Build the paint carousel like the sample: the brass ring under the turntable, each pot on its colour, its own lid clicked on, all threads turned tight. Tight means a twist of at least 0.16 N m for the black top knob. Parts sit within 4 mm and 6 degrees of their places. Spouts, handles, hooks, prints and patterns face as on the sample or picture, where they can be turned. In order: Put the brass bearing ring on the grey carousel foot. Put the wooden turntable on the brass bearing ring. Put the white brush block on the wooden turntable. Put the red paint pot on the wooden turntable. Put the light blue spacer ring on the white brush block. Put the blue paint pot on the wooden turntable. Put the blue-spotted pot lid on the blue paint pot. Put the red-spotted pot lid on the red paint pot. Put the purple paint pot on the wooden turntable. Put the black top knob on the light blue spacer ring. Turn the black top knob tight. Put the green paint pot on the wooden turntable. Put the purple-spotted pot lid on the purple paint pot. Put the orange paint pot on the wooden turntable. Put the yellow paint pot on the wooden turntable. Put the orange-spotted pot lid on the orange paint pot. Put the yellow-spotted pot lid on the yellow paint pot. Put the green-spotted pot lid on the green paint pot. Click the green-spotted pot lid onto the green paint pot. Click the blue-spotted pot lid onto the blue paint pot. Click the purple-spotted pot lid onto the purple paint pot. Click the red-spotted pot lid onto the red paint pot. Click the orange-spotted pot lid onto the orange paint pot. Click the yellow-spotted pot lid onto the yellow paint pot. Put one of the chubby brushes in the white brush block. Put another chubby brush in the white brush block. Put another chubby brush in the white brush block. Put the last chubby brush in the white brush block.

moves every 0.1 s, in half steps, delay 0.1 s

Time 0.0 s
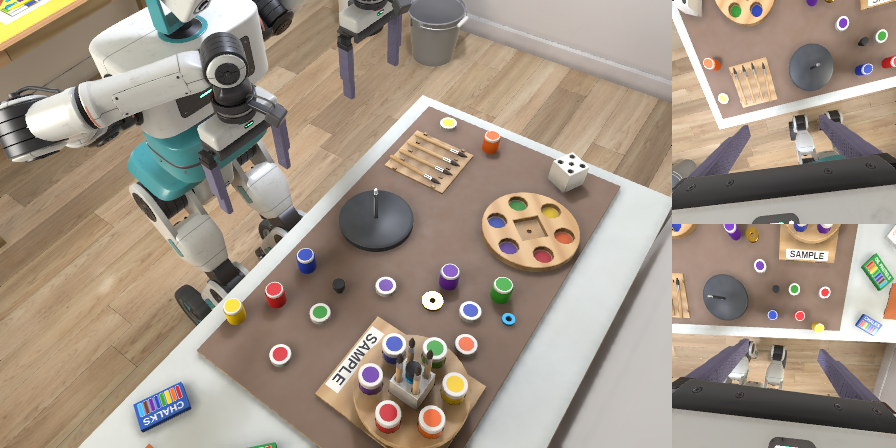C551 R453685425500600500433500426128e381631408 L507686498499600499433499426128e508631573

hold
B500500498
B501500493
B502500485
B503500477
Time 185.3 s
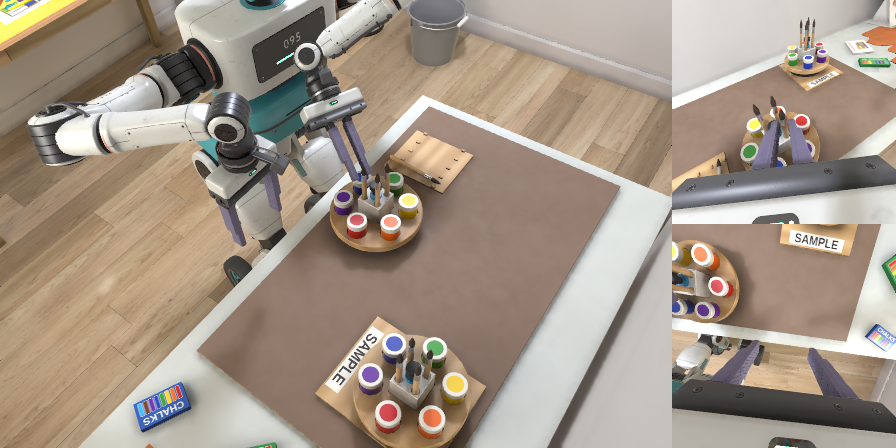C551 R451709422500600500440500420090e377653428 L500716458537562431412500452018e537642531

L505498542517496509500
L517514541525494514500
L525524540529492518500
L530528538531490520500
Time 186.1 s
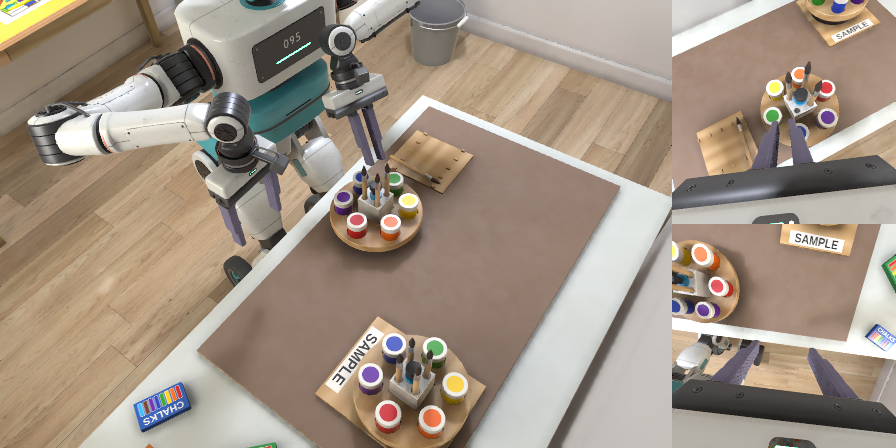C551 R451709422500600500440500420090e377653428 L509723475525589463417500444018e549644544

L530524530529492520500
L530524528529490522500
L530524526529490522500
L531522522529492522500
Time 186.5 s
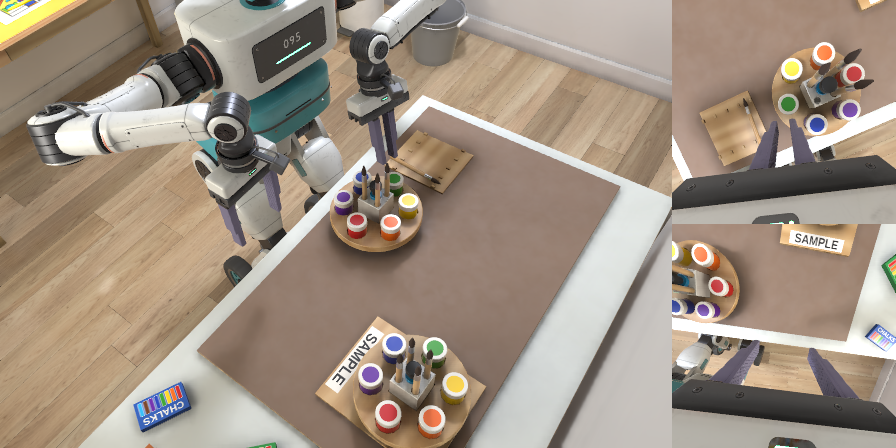C551 R451709422500600500440500420090e377653428 L516728482511598485421499438021e555651549

L533522520529492522500
L535522518527492522500
L535522516527492522500
L535522514527492522500
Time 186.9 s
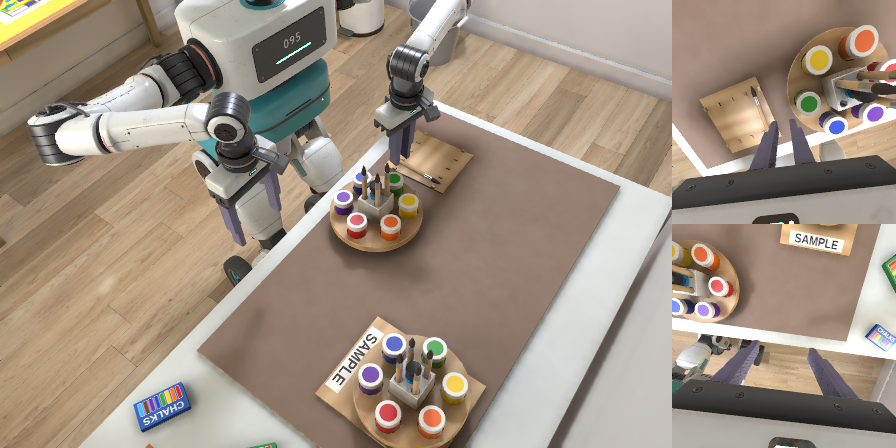C551 R451709422500600500440500420090e377653428 L523733486494600506425500434021e558658550

L533520510526492524500
L534520508524492524500
L536522506524492524500
L536522504524492524500
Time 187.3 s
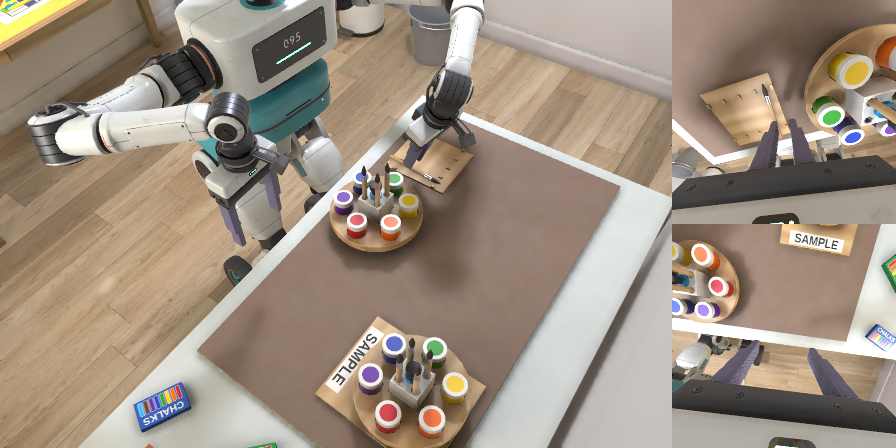C551 R451709422500600500440500420090e377653428 L531738488474593525429500429021e558667546

L534522502524492524500
L528520502521492519500
L520520501515494515500
L512518501509496511500
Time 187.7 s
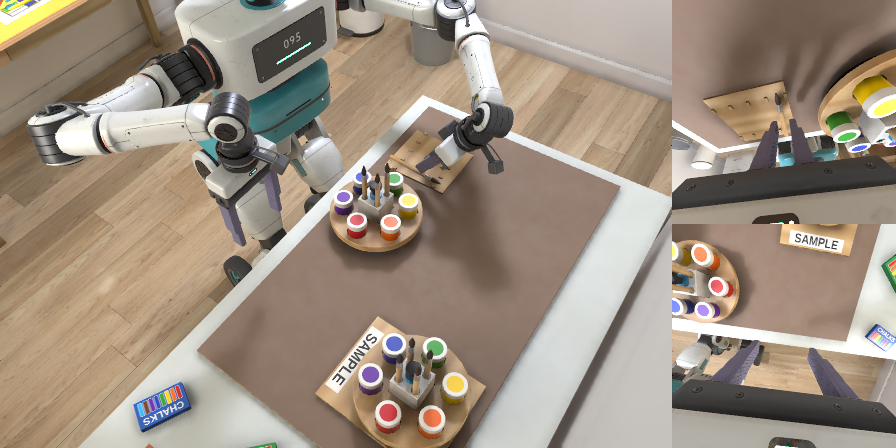C551 R451709422500600500440500420090e377653428 L537742489457582538434500425021e554676537

L506518502506498504500
hold
L500504500500500500500
hold
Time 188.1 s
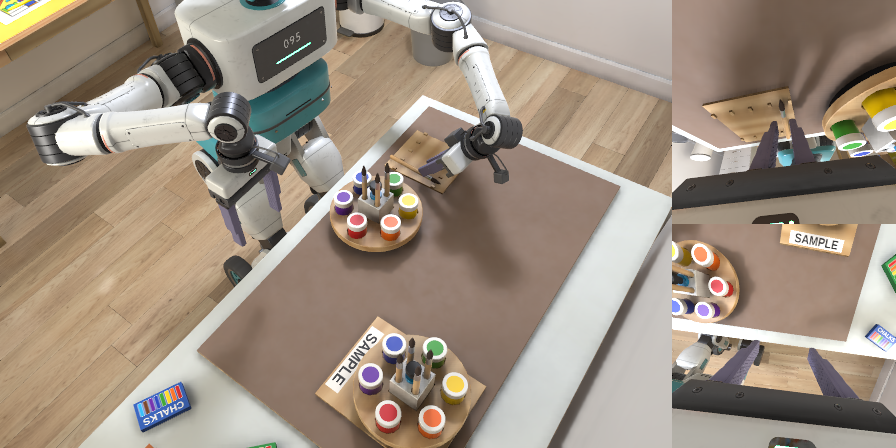C551 R451709422500600500440500420090e377653428 L538745489454579541435500424021e552680534

hold
hold
L500510498
L502522496
L500524498
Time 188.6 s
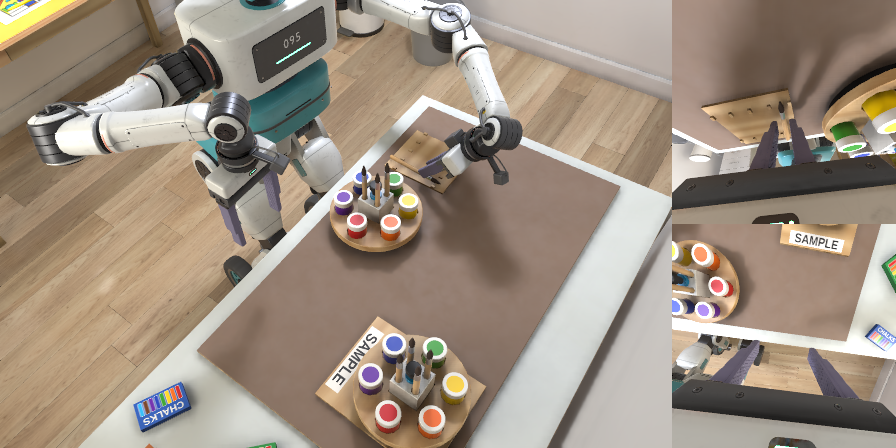C551 R451709422500600500440500420090e377653428 L538747489453579540435500424021e552681533

L500518500
L500510500
hold
hold
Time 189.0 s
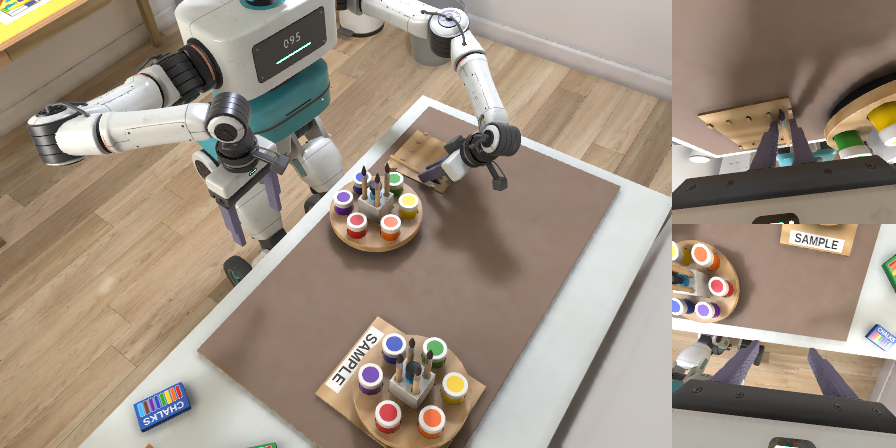C551 R451709422500600500440500420090e377653428 L538750489453579540435500424021e551683533

L500500500500498500479
hold
hold
hold
hold
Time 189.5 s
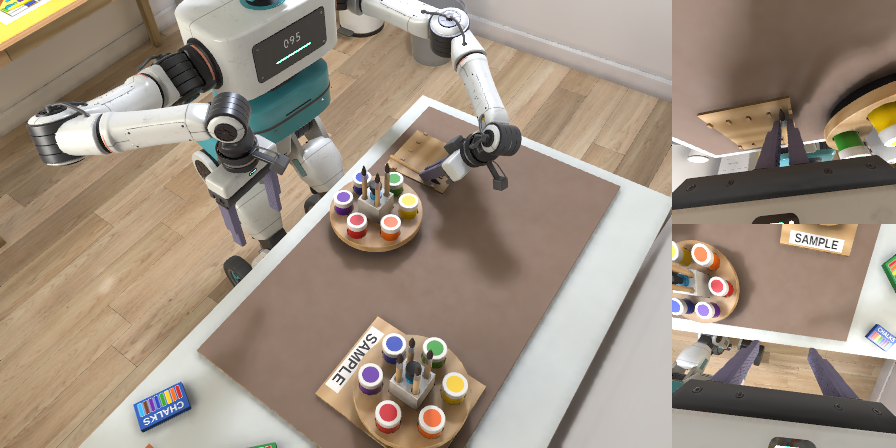C551 R451709422500600500440500420090e377653428 L538750489453579540435500424009e551683533

hold
L500498500
L500488500498502498500
L500474498496502494500e509470511
L498464498489504487500
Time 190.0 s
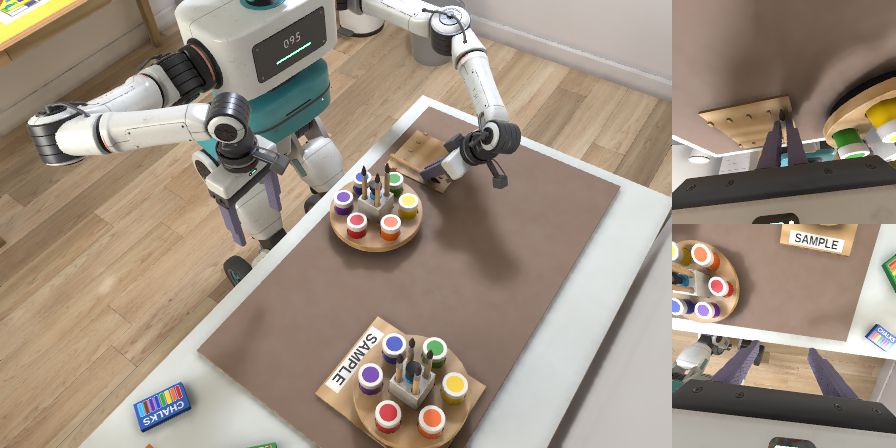C551 R451709422500600500440500420090e377653428 L538748488454580540435500424009e551682533

L492460497483506481500
L486458497480508477500
L480458495478508476500
L478460495476508476500
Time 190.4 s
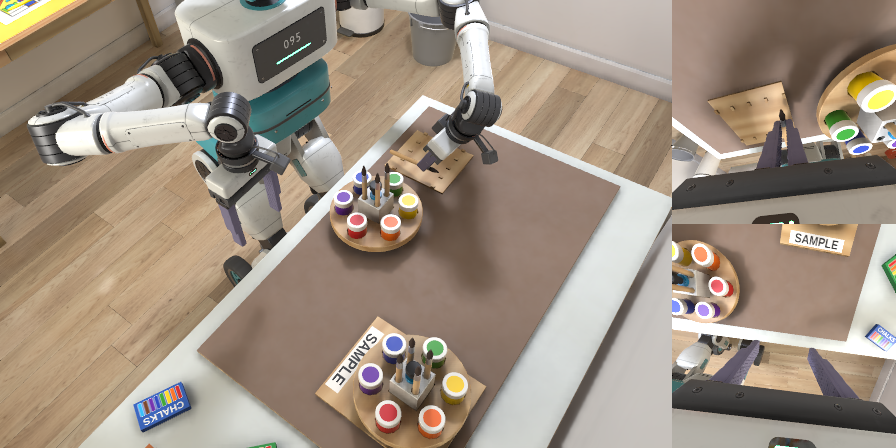C551 R451709422500600500440500420090e377653428 L536740488470590530431501428009e556671541

L474462494476508476500
L472464492476508476500
L472464492475508478500
L473464490475508478500
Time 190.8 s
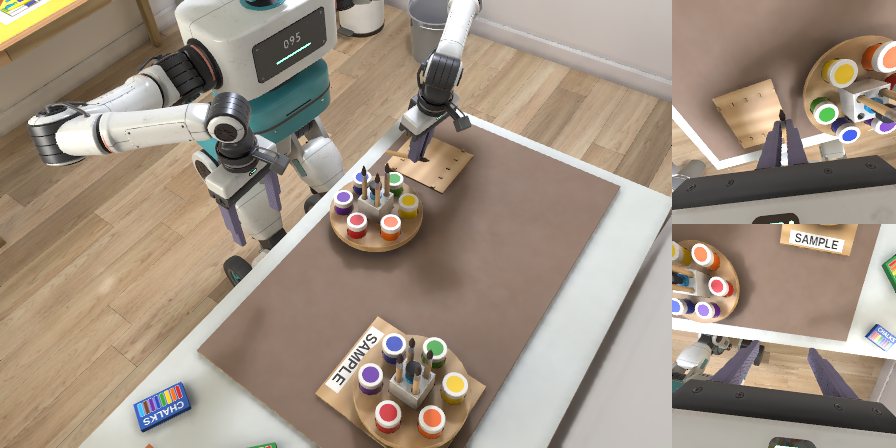C551 R451709422500600500440500420090e377653428 L531731486489599513427501432009e558661549

L471466488475508478500e493456518
L471466486473510478500
L473466484473510478500
L473464480473508480500
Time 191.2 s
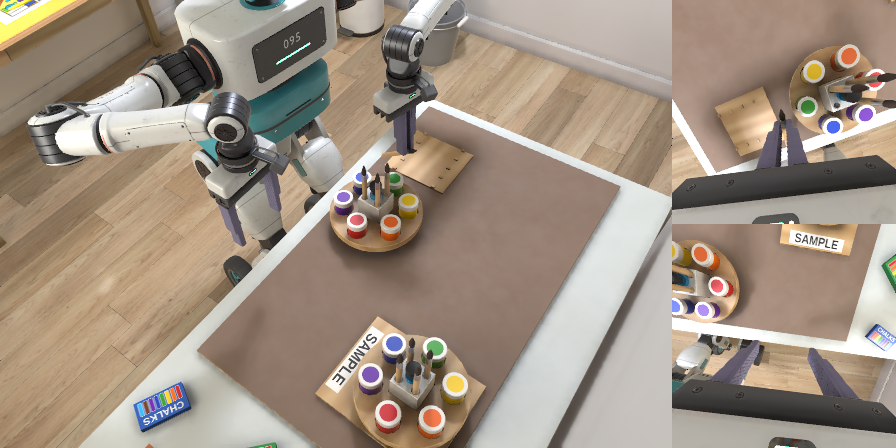C551 R451709422500600500440500420090e377653428 L524723483506600493422500437009e557652553

L471464478473508480500
L472464476473508480500
L474466474473508480500
L476464470471508480500
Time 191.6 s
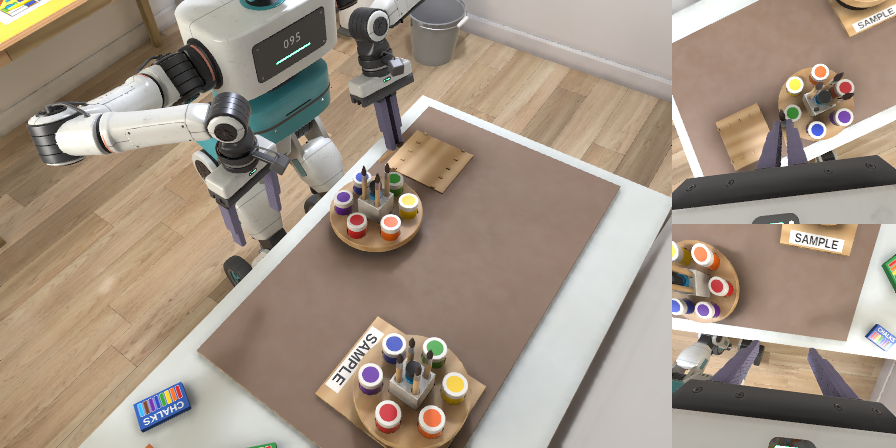C551 R451709422500600500440500420090e377653428 L518715478520594472419500442009e554644554

L476464468471508480500
L474464468471508480500e471466488
L474464466471508480500
L474464464471510482500
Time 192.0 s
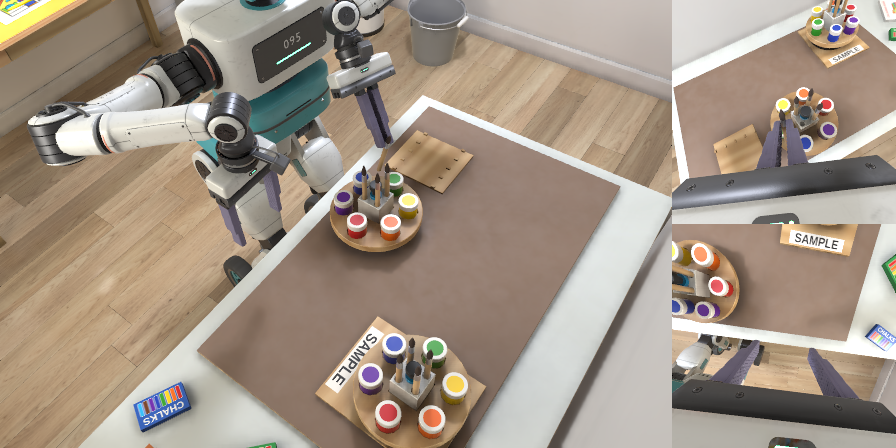C551 R451709422500600500440500420090e377653428 L513707472532581451416501447009e549638552

L474466464471510484500
L476474468475508486500
L480484475481506489500
L489500483486504493500
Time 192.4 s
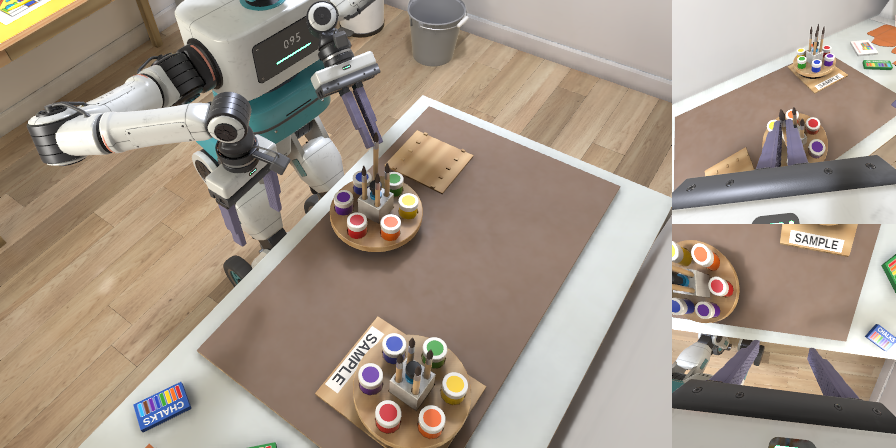C551 R451709422500600500440500420090e377653428 L507701464537565434412500452009e543633548

L496514494
hold
hold
hold
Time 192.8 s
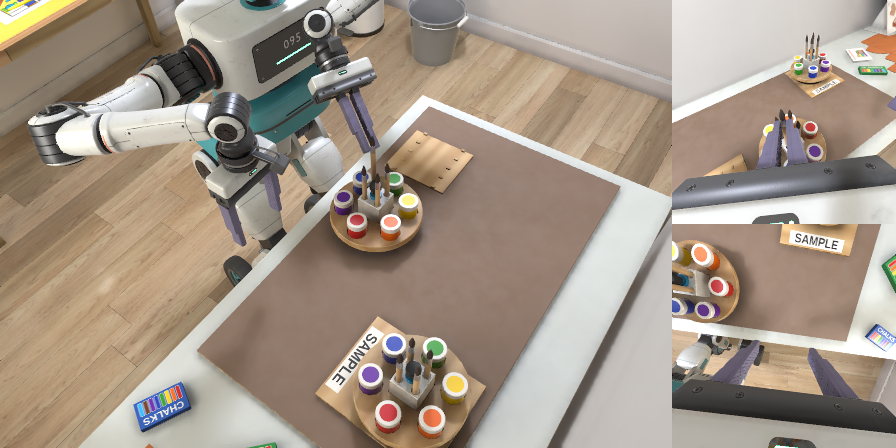C551 R451709422500600500440500420090e377653428 L506703463537562431412500453009e542634545

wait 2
L502506502500498502500
L504512502
L502516502498500502500
L500520500
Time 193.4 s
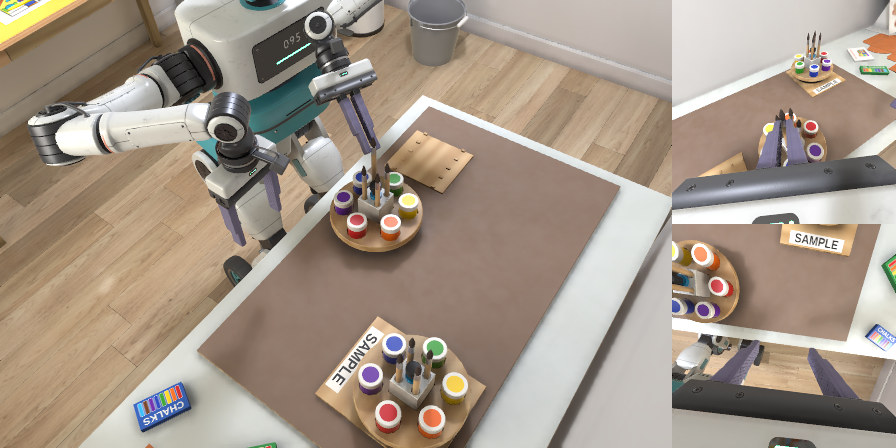C551 R451709422500600500440500420090e377653428 L506704463537562431412499452009e542635544

L500530500
L500540500
L500544500
L500542500
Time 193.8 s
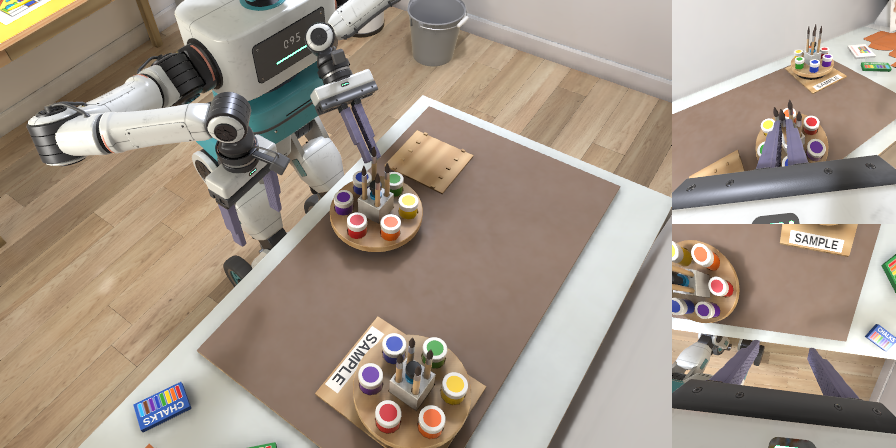C551 R451709422500600500440500420090e377653428 L507711463537561430412498452009e543638542

L500532500
L498520500500500500510
L498510500502500500509
hold
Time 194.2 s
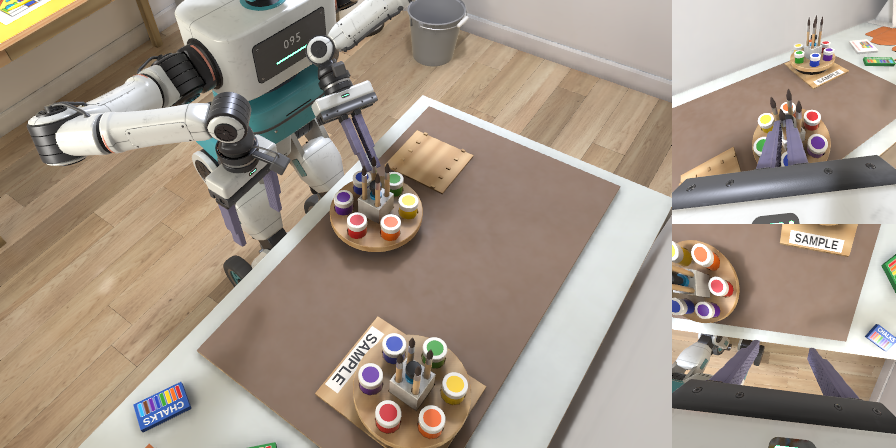C551 R451709422500600500440500420090e377653428 L506717463537562430412499452009e542642538

L500502502500500500500
hold
hold
L502498500
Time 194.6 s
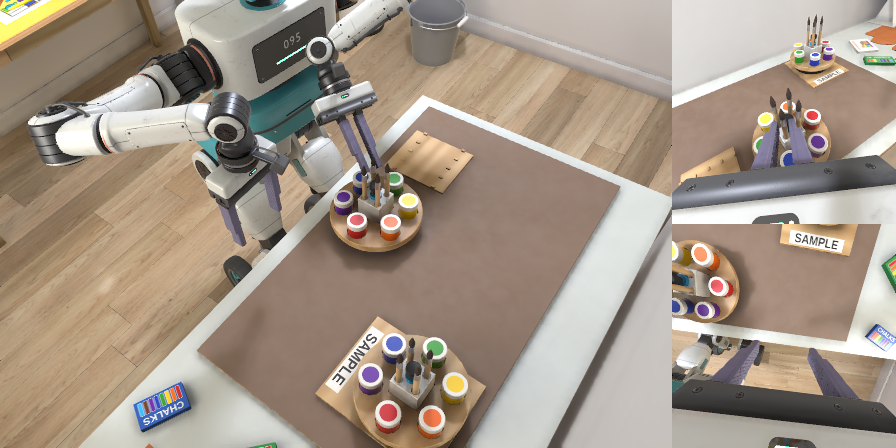C551 R451709422500600500440500420090e377653428 L506718463537561430412499452018e542642537

L502484500502500500500
L500466500504500502500e499474520
L502442502510500505500
L508422507516500507500
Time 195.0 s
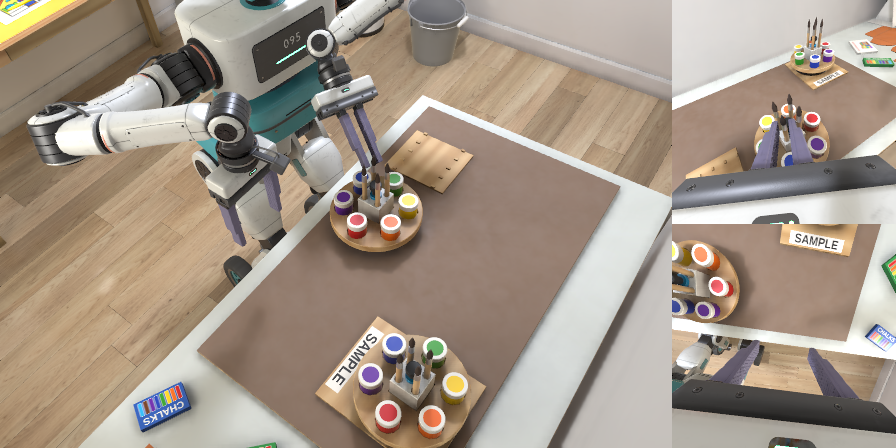C551 R451709422500600500440500420090e377653428 L507710464536565433412499452018e543637542

L519416513519500509500
L535426522519500511540
L556474534521500511540
L573526541523500512540
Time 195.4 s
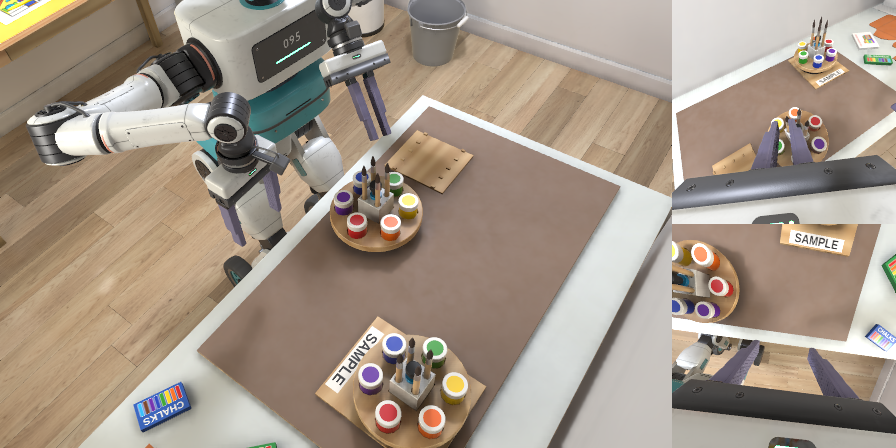C551 R451709422500600500440500420090e377653428 L512696467531575441412499452018e546633553

L579554543523500512540
L577560543523500512540
L575560545523500512540
L573556543523498510532
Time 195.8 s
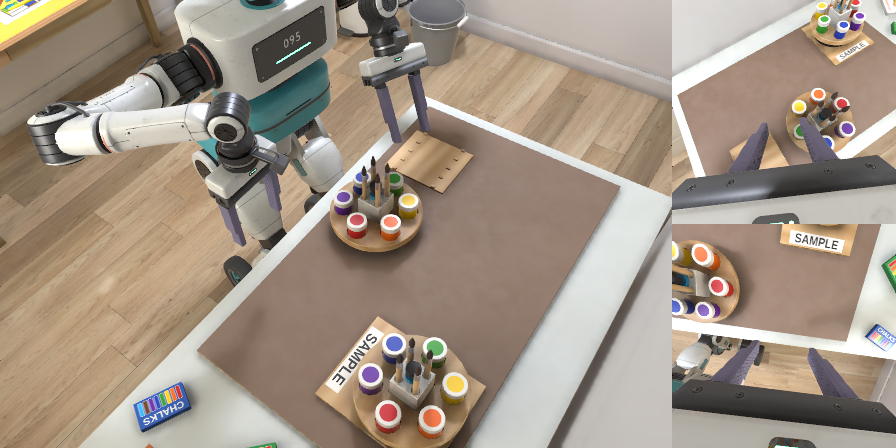C551 R451709422500600500440500420090e377653428 L529707477523587456412499453058e557642566

L562552536520498507500
L544546527516500507500e511522519
L527536516510500505500
L513524509506500502500
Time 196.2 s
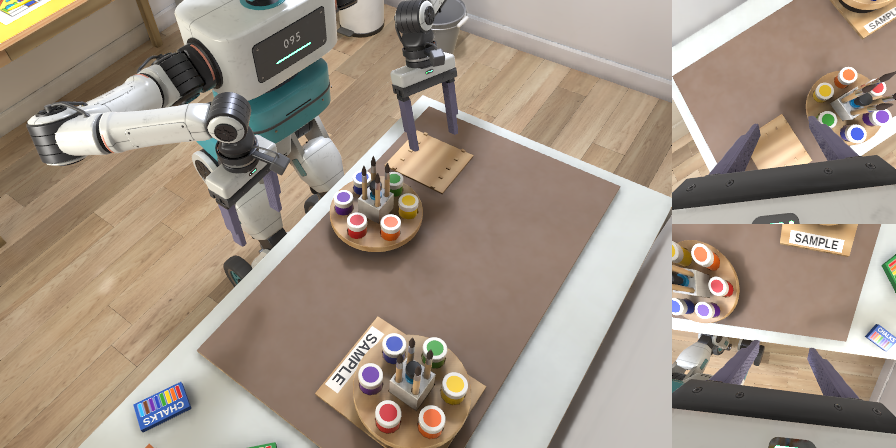C551 R451709422500600500440500420090e377653428 L541718484517593468412500452090e562650573

L506512502
hold
hold
hold
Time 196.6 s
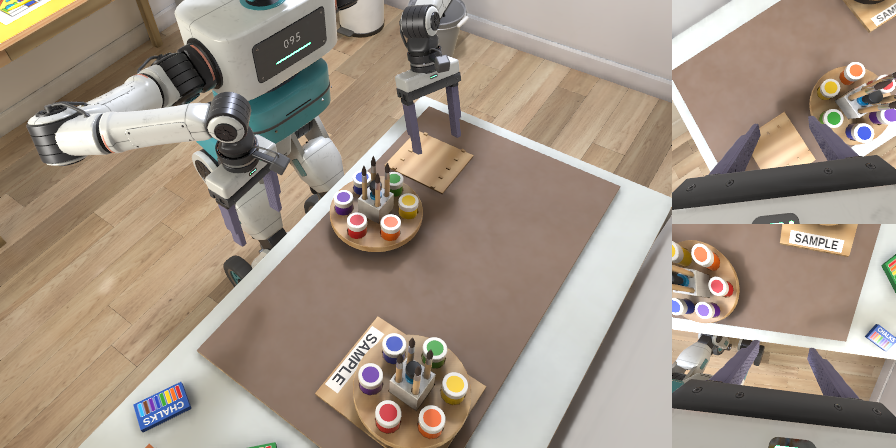C551 R451709422500600500440500420090e377653428 L543721484516594470412500452090e562651573

hold
hold
hold
hold
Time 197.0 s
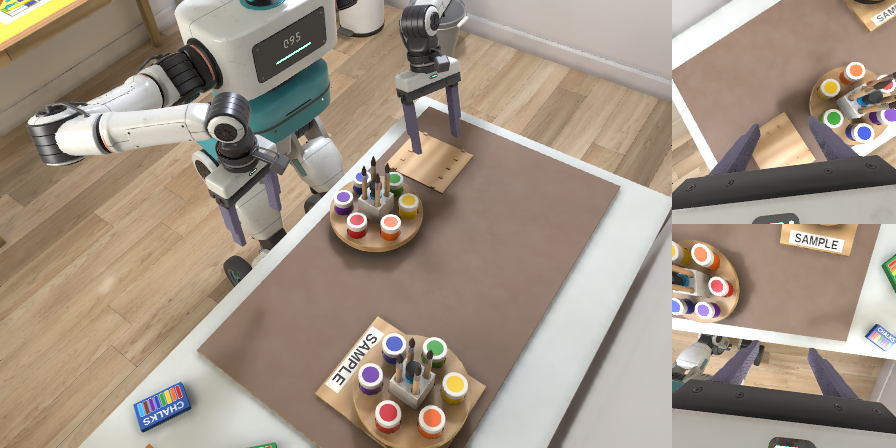C551 R451709422500600500440500420090e377653428 L542721484517594470412500452090e562651573

hold
hold
hold
hold
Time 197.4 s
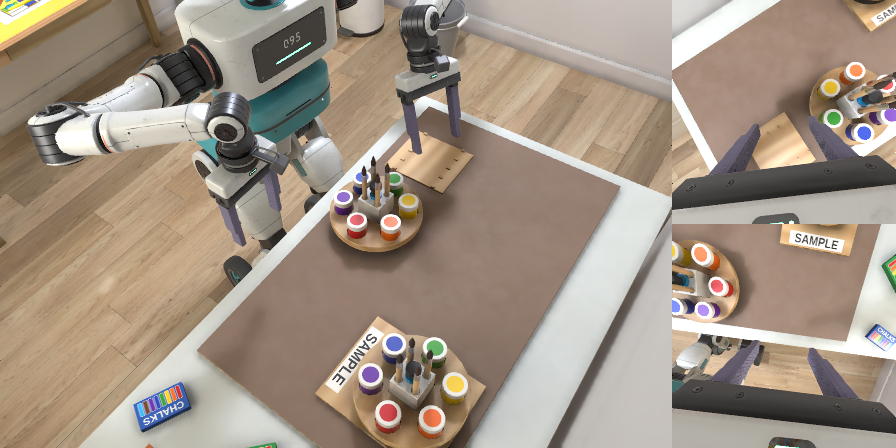C551 R451709422500600500440500420090e377653428 L542721484517594470412500452090e562651573

done
